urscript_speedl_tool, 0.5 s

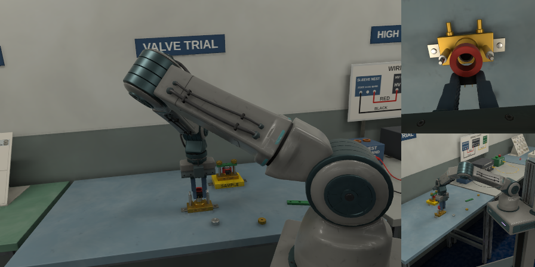R -30 419 863, 0 100 1, 99 -1 12, 21. Base. Camera 489, -1 24 97, 100 6 0

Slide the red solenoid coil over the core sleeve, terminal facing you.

speedl(in_tool([0.000, -0.001, 0.006, 0.00, 0.00, 0.01]), a=5)
rq_move(228)
set_base([0.000, 0.000, 0.000])
